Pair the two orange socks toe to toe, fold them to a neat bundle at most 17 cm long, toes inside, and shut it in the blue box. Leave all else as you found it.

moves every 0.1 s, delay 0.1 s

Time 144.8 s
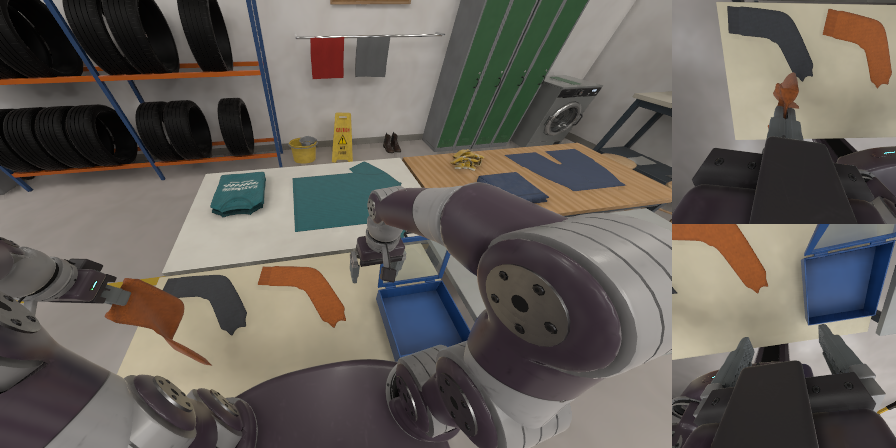C546 R528624328499600501598500517094e545534269 L389615308501597526600500497004e443535257

hold
hold
hold
hold
hold
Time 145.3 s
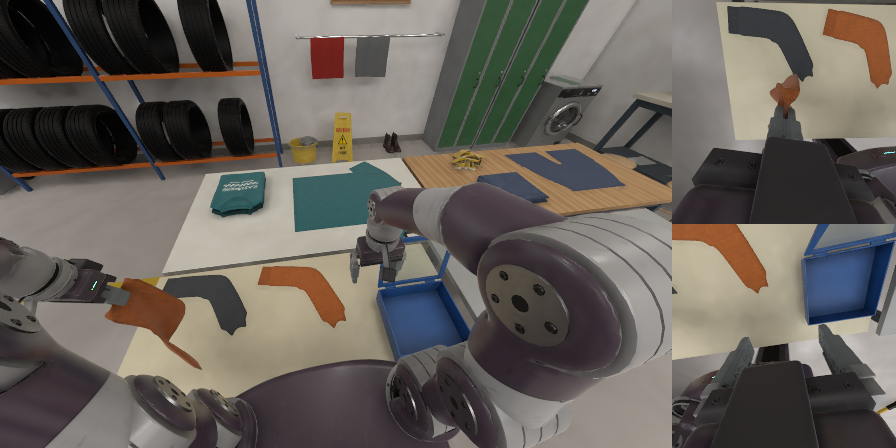C546 R528624328499600501598500517094e545534269 L389615308501597526600500497004e443535257

hold
hold
hold
hold
hold
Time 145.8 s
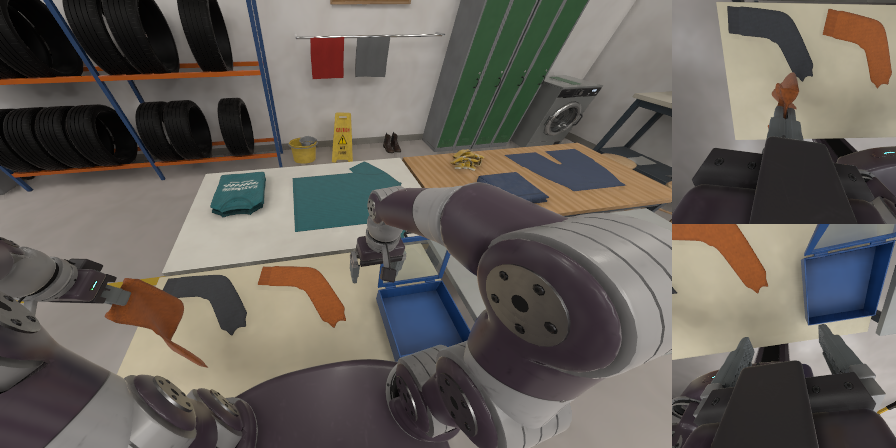C546 R528624328499600501598500517094e545534269 L389615308501597526600500497004e443535257

hold
hold
hold
hold
hold
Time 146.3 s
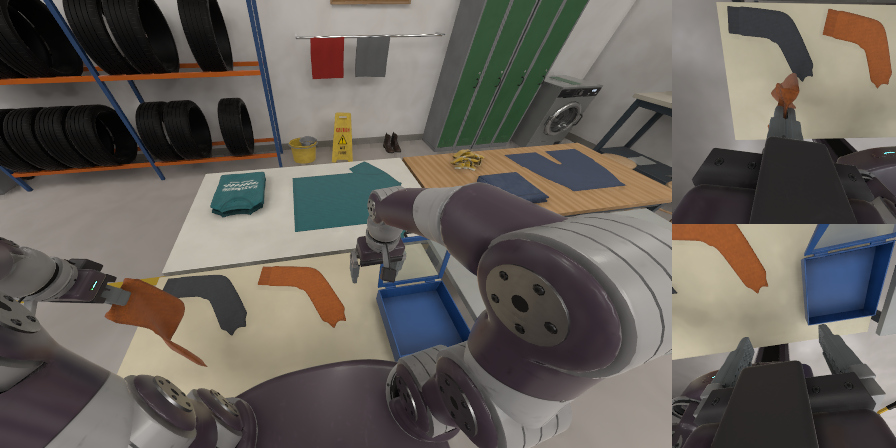C546 R528624328499600501598500517094e545534269 L389615308501597526600500497004e443535257

hold
hold
hold
hold
hold
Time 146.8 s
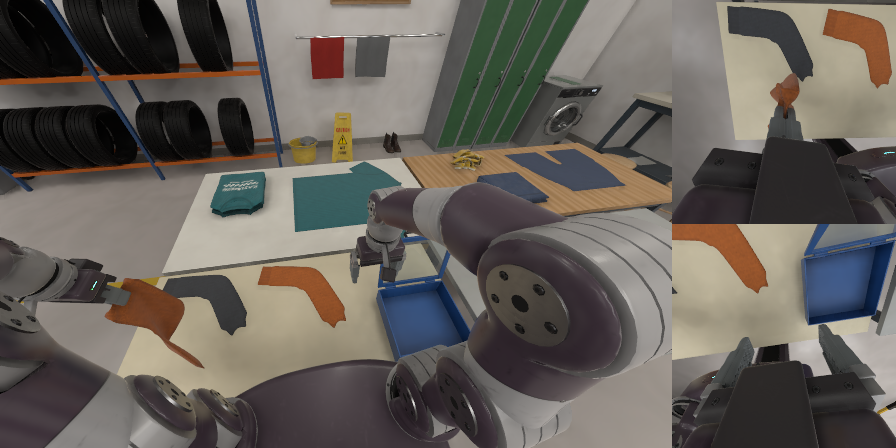C546 R528624328499600501598500517094e545534269 L389615308501597526600500497004e443535257

hold
hold
hold
hold
hold
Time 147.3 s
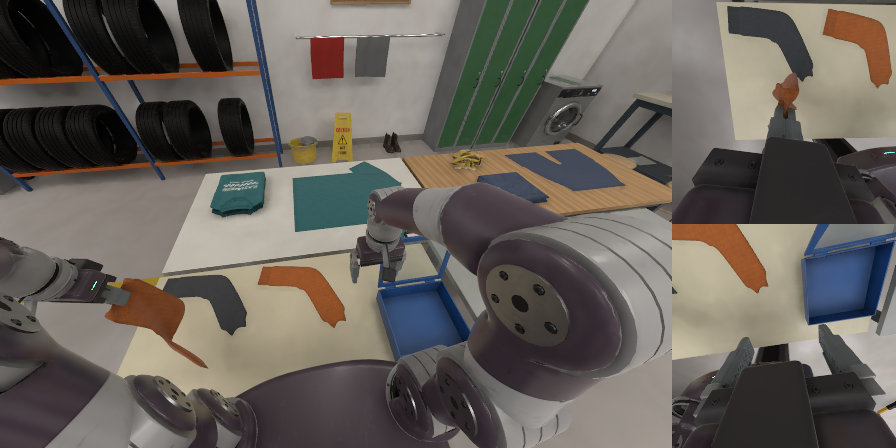C546 R528624328499600501598500517094e545534269 L389615308501597526600500497004e443535257

hold
hold
hold
hold
hold
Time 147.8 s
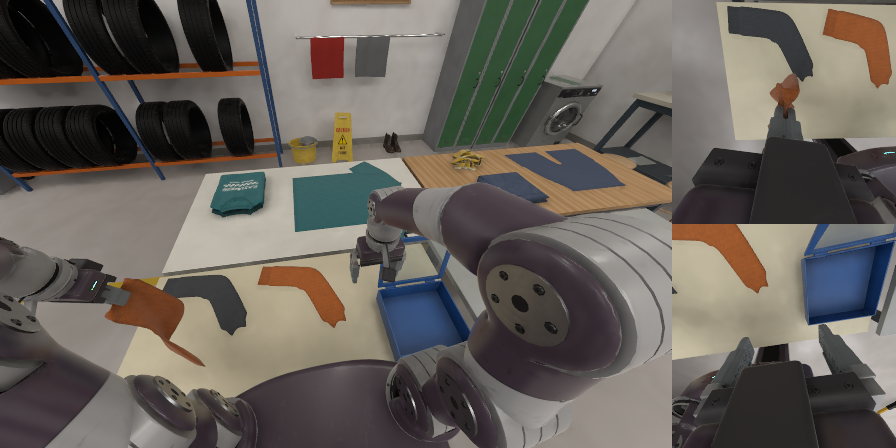C546 R528624328499600501598500517094e545534269 L389615308501597526600500497004e443535257

hold
hold
hold
hold
hold
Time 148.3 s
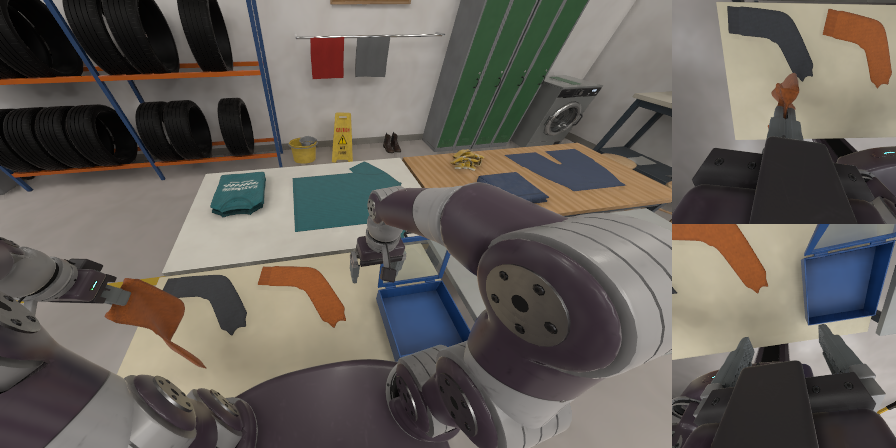C546 R528624328499600501598500517094e545534269 L389615308501597526600500497004e443535257

R508506502500500500494 L506499507
R516513504500500500482 L511499514500501500500
R525520507e499499515 L517499523500502500500
R532526508500500500487e500499522 L523500530501503500500e500498504
R535530509e500500514 L530500536501503500500e502499508
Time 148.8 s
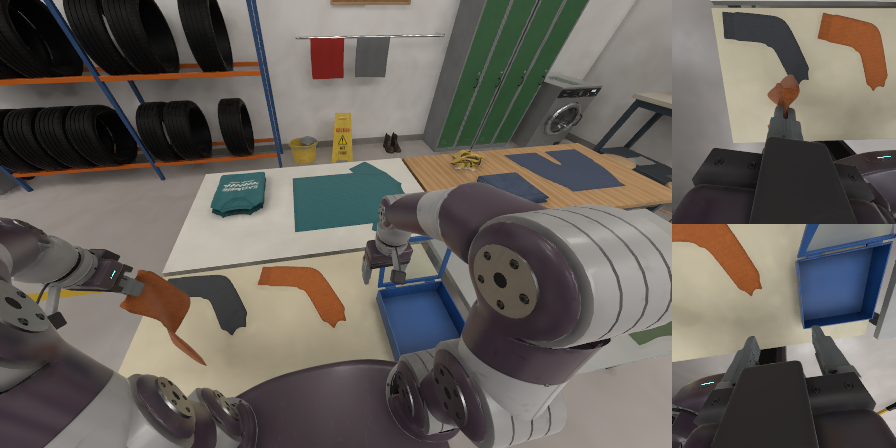C545 R536631330499600500598501517064e545534273 L394615315501597526600500496004e443535258

R537531510500500499488e505505529 L537500540501504500500e502501504
R536529510e503503520 L541500540501504499500e503501510
R534528509500500499495e510507533 L543500539502505499500e501501507
R527522507 L545501535502505499500e504502510
R520516504 L547500534502505499500e505502511
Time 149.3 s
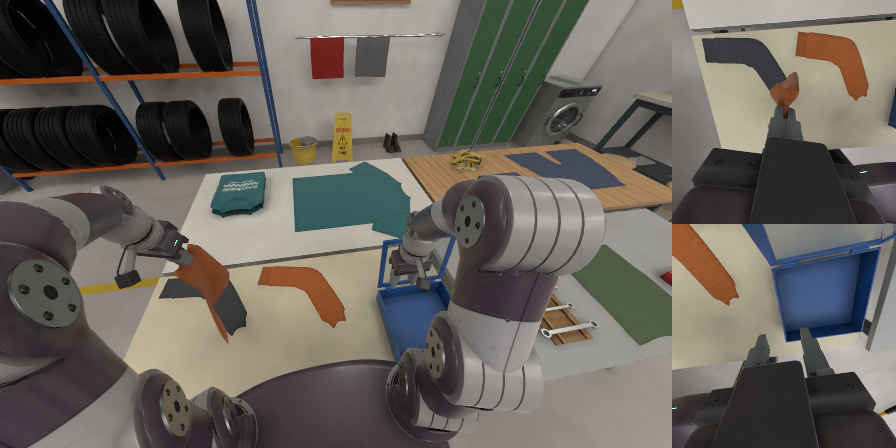C546 R554646335499600499599501517046e548537287 L414616335502596526599501489004e445535263

R511508501 L549500531501504499500e505502513
L549500529502504498500e506502514
R500499499 L550500527502505498500
L552501524502505499500
L554501520502505499500
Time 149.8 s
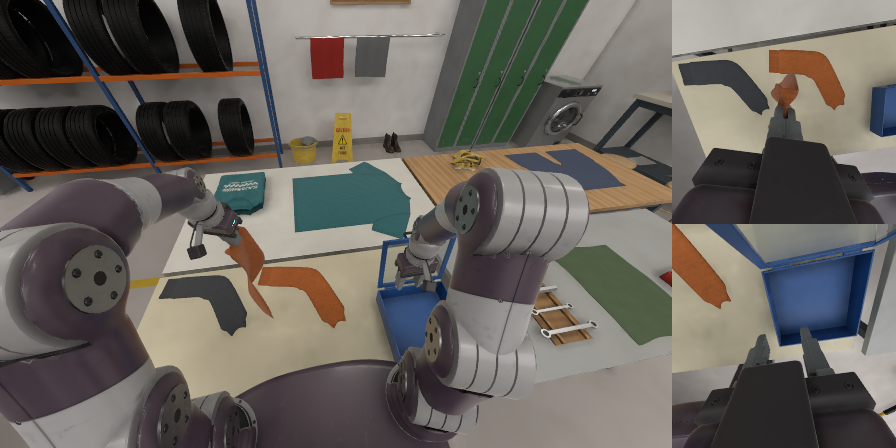C546 R558649336500600500599500517046e550538292 L440617350504596527598501482004e448536270

L556501515502505499500
L557501509502504498500
L558501505502504498500
L558500501501504498500
L558501497501504499500
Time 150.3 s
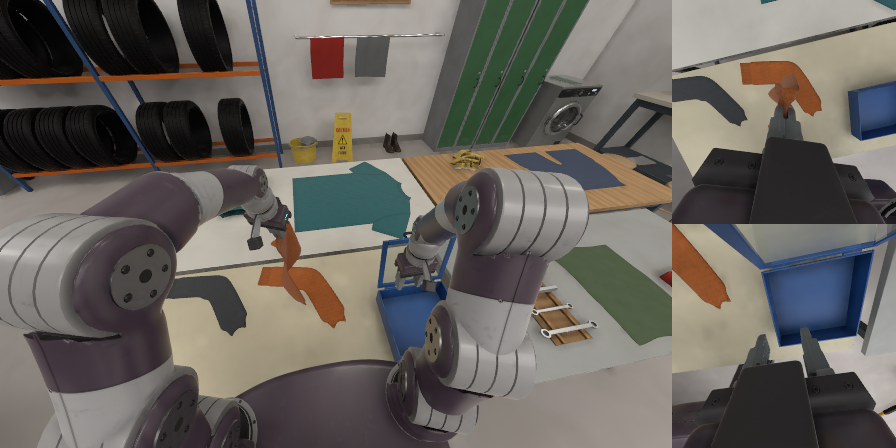C546 R558649336500600500599500517046e550538292 L469617356507595530597501475004e455538275

L557501493502504499500
L557501490502504498500
L556501487501504498500
L553501486501504498500
L547500487
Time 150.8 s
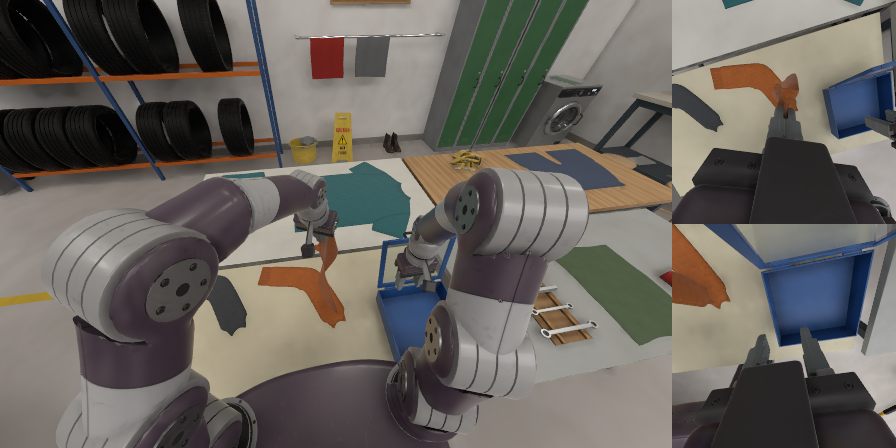C546 R557649336500600500599500517046e549538292 L499618352509595531595501469004e463539276

L538500488501502498500
L528500490501502499500
L519501492501502499500
L509500496
L503499498
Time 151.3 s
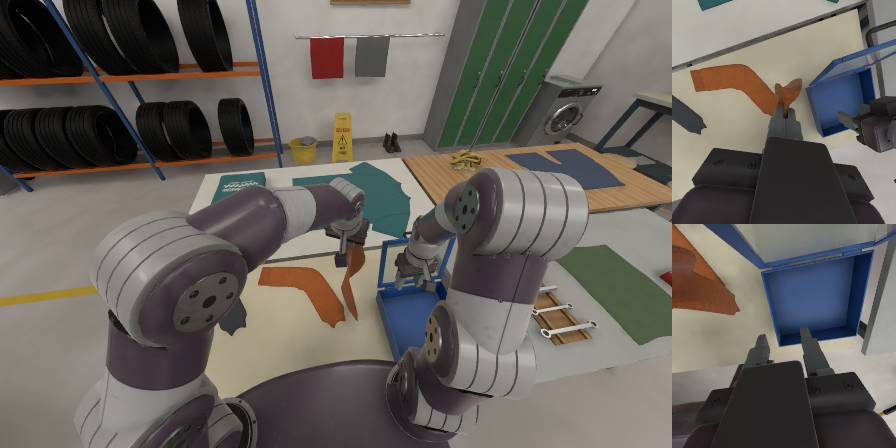C546 R557649336500600500599500517046e549538292 L515619347511594533594501466004e470540276

hold
hold
hold
hold
R499499498 L498499498
